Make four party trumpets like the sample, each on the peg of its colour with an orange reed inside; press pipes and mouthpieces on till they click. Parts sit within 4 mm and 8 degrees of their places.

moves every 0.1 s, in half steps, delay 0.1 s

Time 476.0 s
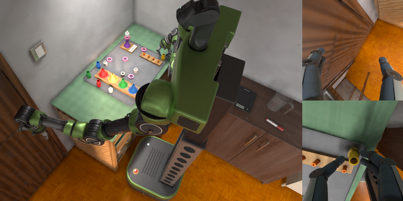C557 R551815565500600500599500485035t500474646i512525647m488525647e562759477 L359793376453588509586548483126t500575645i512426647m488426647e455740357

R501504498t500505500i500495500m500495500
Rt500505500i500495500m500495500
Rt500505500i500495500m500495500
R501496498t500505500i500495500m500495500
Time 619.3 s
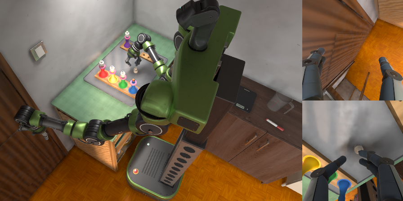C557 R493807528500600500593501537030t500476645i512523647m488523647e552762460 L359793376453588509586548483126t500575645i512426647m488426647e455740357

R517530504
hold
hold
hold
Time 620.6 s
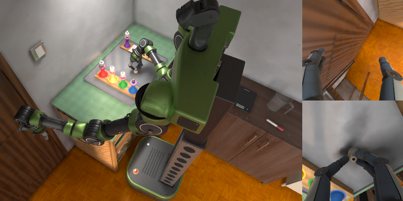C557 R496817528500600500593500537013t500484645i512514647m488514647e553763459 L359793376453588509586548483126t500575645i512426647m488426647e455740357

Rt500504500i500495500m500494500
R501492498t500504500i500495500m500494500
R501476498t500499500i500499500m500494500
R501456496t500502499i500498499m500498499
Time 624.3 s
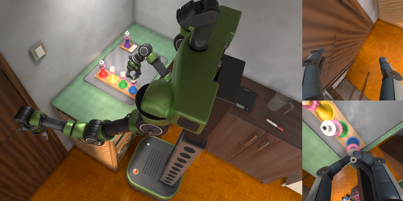C557 R494785480500600500590500544004t500488645i512509646m488508646e571762437 L359793375453588509586548483126t500575645i512426647m488426647e455740357

R503526500
hold
R503512500
R503506500
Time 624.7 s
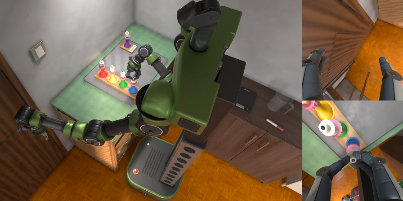C557 R494786480499600500590501544004t500487644i512508646m488508646e572762437 L359793375453588509586548484126t500575645i512426647m488426647e455740357

R503500500
R503496500
hold
hold
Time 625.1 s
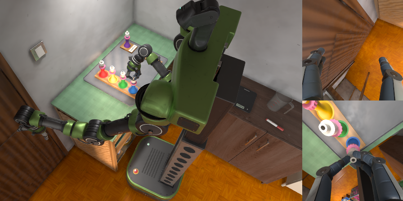C557 R494786480500600500590500544004t500487645i512509646m488508646e572762437 L359793376453588509586548483126t500575645i512426647m488426647e455740357

R503498500
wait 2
Rt500503499m500497499
R502496501t500501500i500499500m500499500
Rt500499500i500501500m500501500
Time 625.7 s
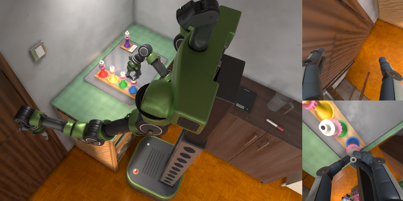C557 R494786480500600500590500544004t500487645i512509647m488508646e572762437 L359793375453588509586548483126t500575645i512426647m488426647e455740357

R503496500t500498500i500502500m500502500
R501494498t500497500i500504500m500504500
R501490498t500495500i500505500m500505500
R501476498t500488500i500514500m500514500
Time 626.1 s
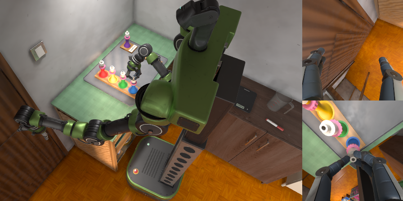C557 R494785480500600500590500544008t500485645i512511647m488511646e572762437 L359793375453588509586548483126t500575645i512426647m488426647e455740357

R503460500t500480500i500521500m500521500
R508440506500506500500t500479500i500523500m500523500
R511430518501516498500t500486500
R523430538501526498500
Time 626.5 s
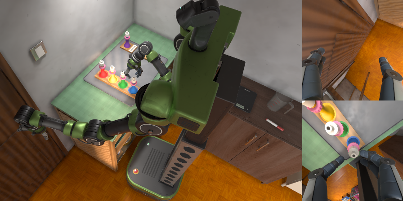C557 R494779480500600500590500544045t500467645i512530647m488529647e569763439 L359793375453588509586548483126t500575645i512426647m488426647e455740357

R535438561500532500500
R546454579500534500500
R551468588500536500500
R553484592501536498500
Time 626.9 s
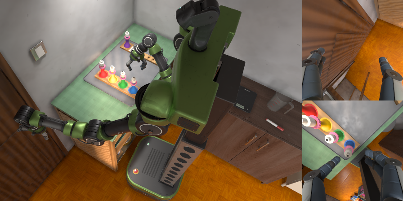C557 R499768489500600500596500528060t500461645i512538647m488537646e564764443 L359793375453588509586548483126t500575645i512426647m488426647e455740357

R554494593501536498500
R550506587501534498500
R546514576501530498500
R534520555501524498500
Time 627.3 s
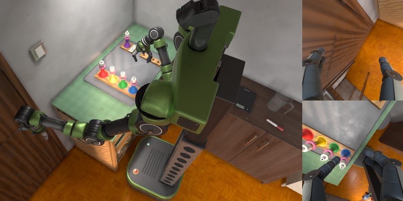C557 R507767504500600500600500507060t500461645i512538647m488538646e560764447 L359793375453588509586548483126t500575645i512426647m488426647e455740357

R524524536501518498500
R513518519
hold
hold
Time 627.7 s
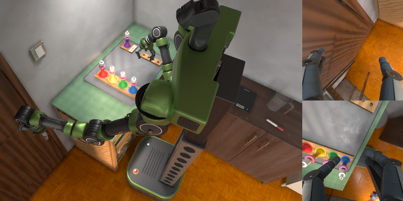C557 R512770512500600500600500495060t500461645i512538647m488538646e559764447 L359793376453588509586548483126t500575645i512426647m488426647e455740357

hold
hold
hold
hold
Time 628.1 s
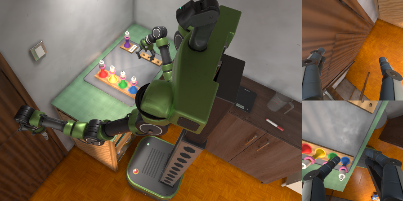C557 R512771513501600500600499494060t500461645i512538647m488538646e559764447 L359793375453588509586548483126t500575645i512426647m488426647e455740357

hold
hold
hold
hold
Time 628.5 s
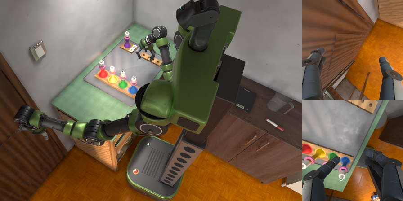C557 R512771513501600500600499494060t500461645i512538647m488538646e560764447 L359793375453588509586548483126t500575645i512426647m488426647e455740357

done
